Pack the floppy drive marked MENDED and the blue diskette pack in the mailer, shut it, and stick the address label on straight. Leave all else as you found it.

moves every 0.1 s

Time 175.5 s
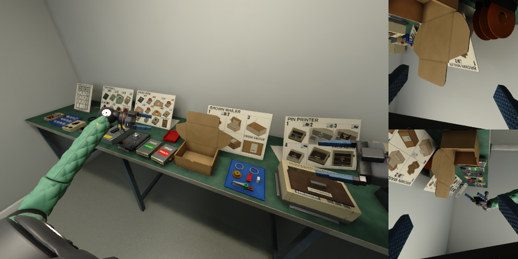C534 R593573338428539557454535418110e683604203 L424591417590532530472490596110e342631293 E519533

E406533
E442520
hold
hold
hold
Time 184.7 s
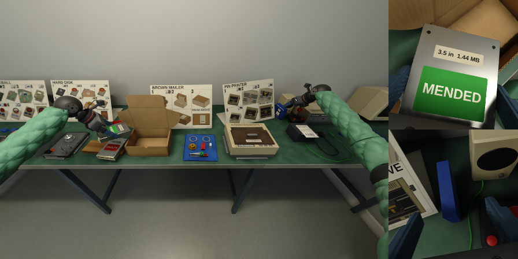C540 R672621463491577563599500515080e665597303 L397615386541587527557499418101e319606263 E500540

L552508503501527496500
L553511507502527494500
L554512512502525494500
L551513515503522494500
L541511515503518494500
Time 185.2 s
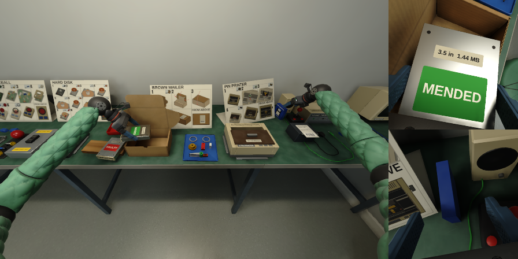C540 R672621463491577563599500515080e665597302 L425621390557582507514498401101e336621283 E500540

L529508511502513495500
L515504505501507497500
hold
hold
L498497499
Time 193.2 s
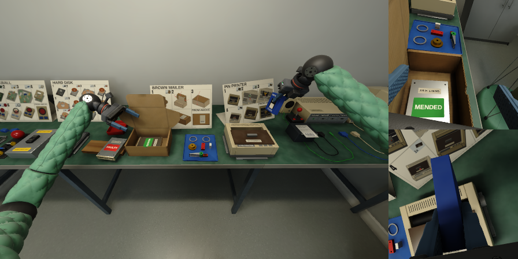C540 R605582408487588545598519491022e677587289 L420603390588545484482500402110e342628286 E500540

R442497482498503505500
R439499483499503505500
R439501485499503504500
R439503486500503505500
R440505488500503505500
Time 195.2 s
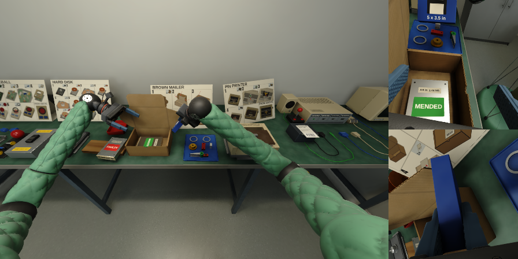C540 R480603392459569559574563477022e605631330 L421603389588545484482500402110e343628286 E500540

R442512495508503512500e456529493
R442510494508502513500e456530489
R442507492509502515500e456531484
R442505489511503517500e455533478
R449501487511503517500e459531476
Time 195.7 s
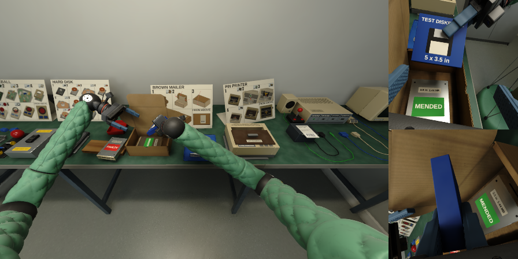C540 R448608389448547571555582485022e582647323 L421603389588545484482500402110e344628286 E500540

R460498487509502514500e467525478
R474496490507501510500
R489497495504500505500
R499499498
hold
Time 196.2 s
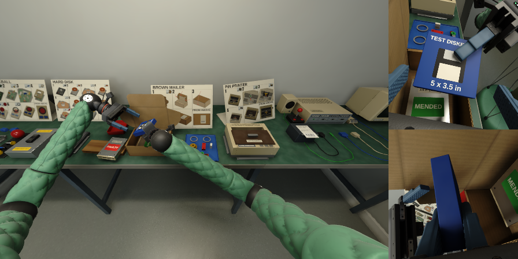C540 R436608386443532576542591493022e572655316 L421603389588545484482500402110e344628286 E500540

hold
hold
L510504499501500500500
L521509499
L527512497501501500500
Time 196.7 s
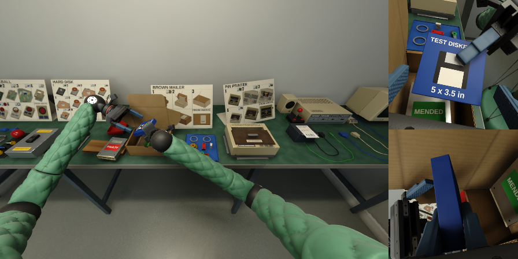C540 R437608386443532575542591493022e572655316 L427606389588545484482500402110e346630287 E500540

L527512496
L523510495
L519508495
L511503497
hold
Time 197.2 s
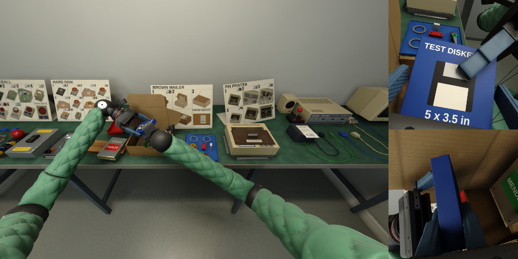C540 R436608386443532575542591493022e572655316 L435610388588545484481501402110e350634287 E500540

hold
L500498499500500500484
hold
hold
hold
R501498499500500500522
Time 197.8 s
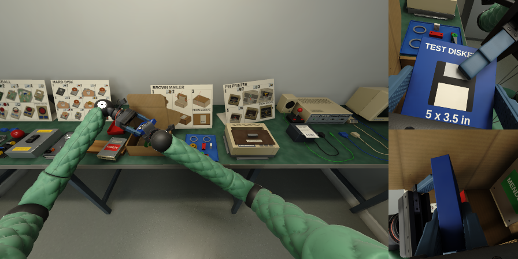C540 R436608386443532575542591493022e572655316 L435610388588545484481501402098e350634287 E500540

hold
hold
R501499499
R502498498
R509494489
R517490479
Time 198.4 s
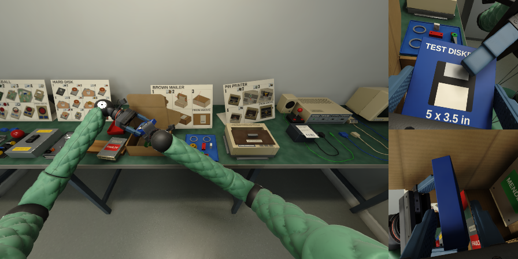C540 R437608384443533575542590493044e573655316 L435610388588545484481501402096e350634287 E500540

R523486469e515504493 L502498498
R525484466e516503494
R524486468e515502494
R518489476e510502496
R510493486e505501498
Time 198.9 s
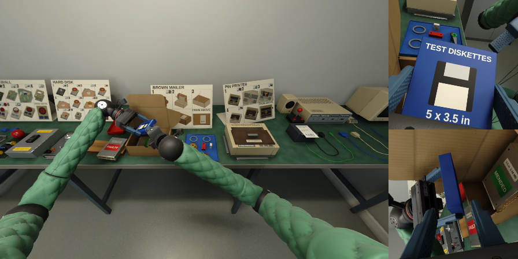C540 R449601370443532575542591493044e580657312 L435610388588545484481501402096e349634287 E500540

Re501500500
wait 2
L501498499
hold
R502498498 L502498499
L503497499
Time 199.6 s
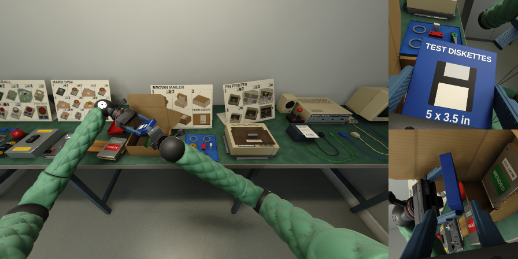C540 R449601369443533575542590493044e581657312 L435610388588545484481501402096e350634287 E500540

R502499499
L501498499
hold
hold
L501503501501497506500
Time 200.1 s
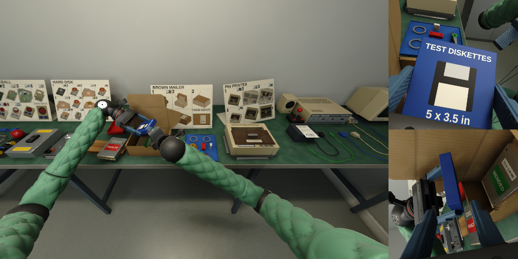C540 R450601369443533575542590493044e581657311 L435610388588545484481501402096e350634287 E500540

L501508504501495512500
L500510505502494516500
L500511505502493517500
L499512506502493517500
L499513506501493517500
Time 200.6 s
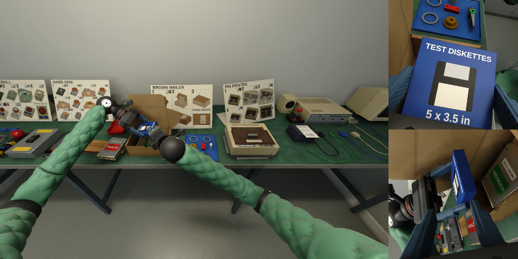C540 R450601369443533575542590493044e581657311 L435616391574567494492500400096e345628289 E500540

L499519505501494515500
L500526504501495512500
L501535501
L501537500501499502500
L501535499
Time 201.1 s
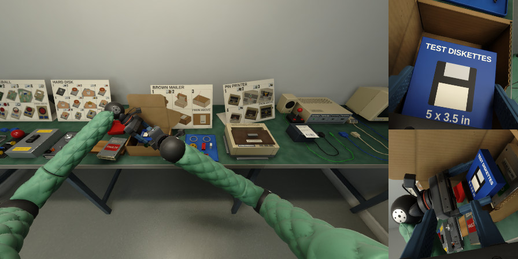C540 R450601369443533575542590493044e581657311 L435632393562579500499500400096e344628288 E500540

L501528499
L501521498
L500514499
L500505499
L501500499
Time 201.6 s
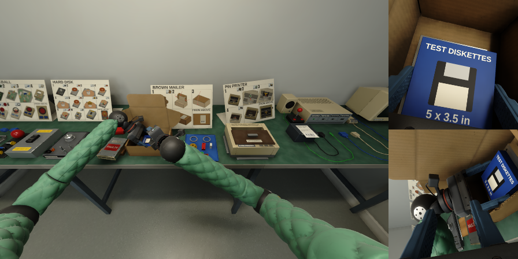C540 R450601369443533575542590493044e581657311 L435643393562579500499501400097e345631284 E500540

hold
hold
L501499499500500500508
hold
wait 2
R507498503501498497486 L501491499
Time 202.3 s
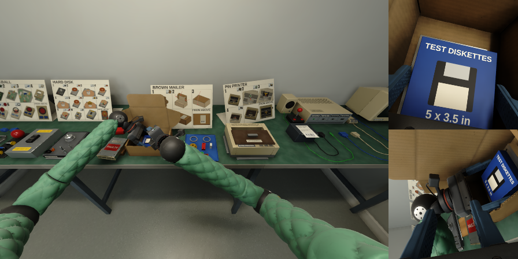C540 R450601369443533575542590493044e581657311 L435643393562579500499500400105e345631285 E500540

R517499513502493492500 L501479499
R529499523504488486500e553460530 L499465499
R538500532506482480500e570442537 L497453498
R541499534508479477500e573432535 L489446495
R540498534508477477500e568428530 L478444492
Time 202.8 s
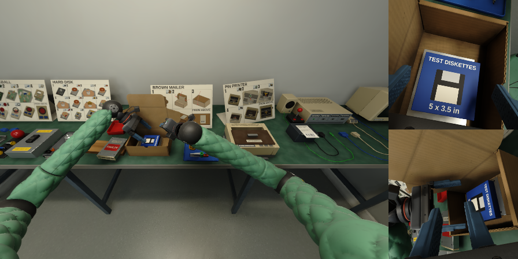C540 R464602381437543564565575513030e608636325 L432625392562579500499501400105e342625288 E500540

R534497529508476479500e556431523 L469446489500500499500
R531496529509475480500e548433519 L465446489500500498500
R525496524509477483500e536442514 L463449493500500498460
R522496521508479485500 L459451498500500498460
R517497516507481488500 L460462505500501498460
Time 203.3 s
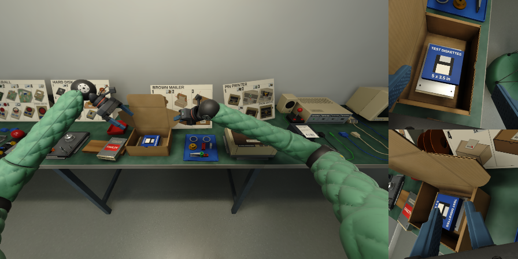C540 R478601395431557545572546552030e631604333 L413598389564577500500501400095e332611286 E500540

R514498515507481489500 L461474513500501499460
R513498515508478488500 L464487519499500499460
R513497517510474487500 L467497523500500499476
R511498516510472488500 L469509529500500499500
R508498515510471489500 L469518535500500499500
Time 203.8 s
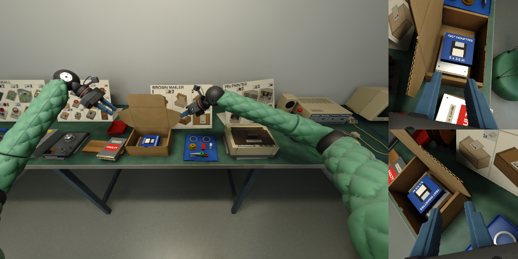C540 R484601404430567525551521584030e635588337 L394593400566575499499500400030e331606289 E500540

R506498513510470491500 L472521535500499499500
R504499512510470492500 L478518528
R502500509509473494500 L487511517501500500500
R500499506507478496500 L496504506
R500498503505486498500
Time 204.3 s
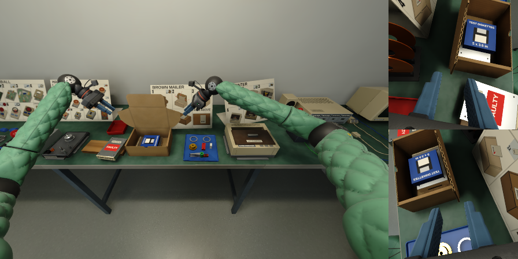C541 R486601410432574502506502600030e629584342 L384602412567574499499500400030e335607295 E500540

L501497498
hold
hold
hold
hold
R501499499
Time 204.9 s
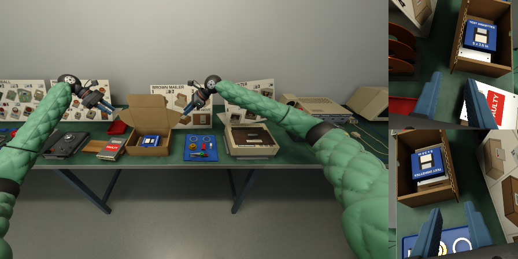C541 R486601411433574501501500600030e628584343 L384601412567574500499501400030e335607295 E500540

R501499499
R501499499
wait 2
R493507501500499499500 L508507499499499500500
R485515503 L514516499
R479520502e477509510 L518521499
R480520500 L519520499
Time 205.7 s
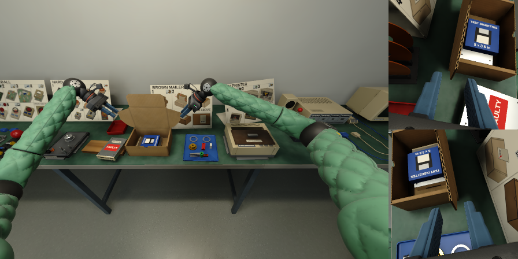C541 R480607412433575500500501600030e623586345 L388607412567574500500500400030e336610294 E500540

R482519499 L520518498
R485517498 L518515498
R491509498 L511509498
hold
R501498499
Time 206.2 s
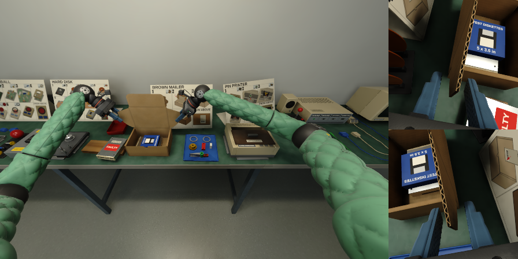C541 R474614412433575500500500600030e618590347 L395614412567574500500500400030e339614294 E500540

hold
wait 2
R501498499500499500470 L501498499500499500470
hold
L501498499500500500500
hold
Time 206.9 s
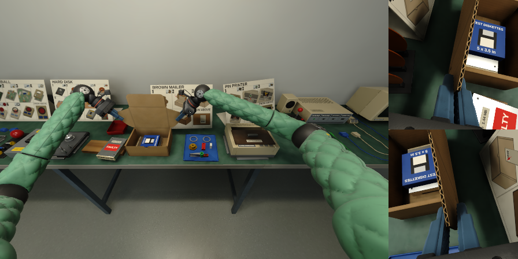C541 R474614412434575499499500600003e618590347 L395614412567574500500500400002e338614294 E500540

hold
hold
R501499497501504500500 L502498497500496500500
R501498493501511500500 L502498494501489500500
R500499489501518500500 L504498491501483500500
